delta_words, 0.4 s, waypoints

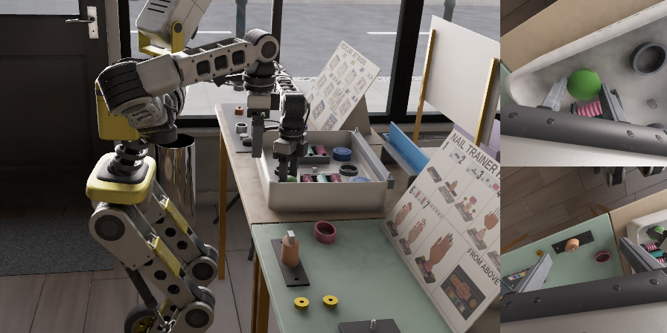R 31 475 1172, 0 100 0, 0 0 100, 110. L 128 681 1420, 0 100 0, 50 0 87, 51. Base. Camera 740, 2 42 91, 100 -4 0

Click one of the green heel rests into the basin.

L left 1 down 2 away 1 close 8 B500500500
